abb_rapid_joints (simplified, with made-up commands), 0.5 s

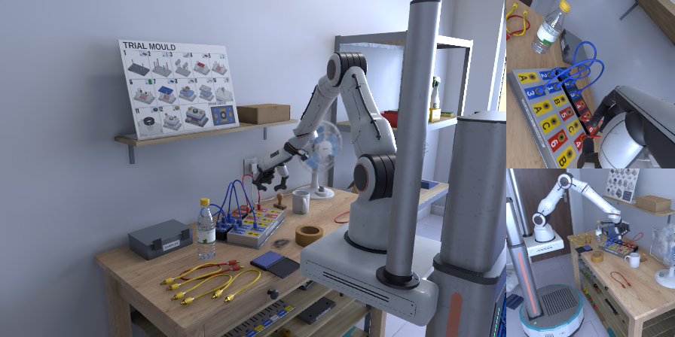R joints 35 35 96 -112 -50 70, 652 -260 150, 16 -16 -97, 72 69 0, 13, tips 24 42 155, 24 91 156, 9 62 106, -14 57 94, -30 56 85. Torso joints 555. Base. Camera -324 906 641, 66 -71 -25, -74 -68 0
MoveAbsJ [34.9,35.2,96.1,-111.6,-49.8,69.6], v10, fine, tool0;
g_MoveTo 13.3;
Set_thumb [24.2,41.9,154.8];
Set_index [24.5,91.2,156.4];
Set_middle [9.0,62.0,106.0];
Set_ring [-14.0,57.0,94.0];
Set_little [-30.5,55.5,85.0];
Set_torso [554.6];
Set_base [0.0,0.0,0.0];

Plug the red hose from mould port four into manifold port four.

MoveAbsJ [28.0,44.1,82.6,-115.0,-48.6,79.2], v200, fine, tool0;
g_MoveTo 13.7;
Set_thumb [23.8,41.8,155.3];
Set_index [24.2,91.7,156.8];
Set_middle [8.9,62.0,106.0];
Set_ring [-14.1,57.0,94.1];
Set_little [-29.6,55.5,84.7];
